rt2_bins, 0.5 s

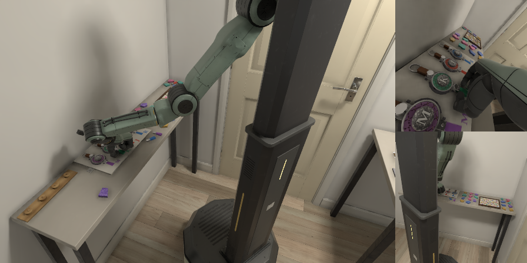R 368 450 9, 9 -2 -100, 47 -88 6, 9, tips 22 36 128, 23 76 131, 8 53 89, -13 48 79. Base. Camera -522 680 787, 64 -48 -60, -58 -81 3

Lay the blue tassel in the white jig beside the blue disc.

0 128 119 147 128 128 140 236 128 128 128 128 128 128 128 128 128 128 128 128 128 128 128
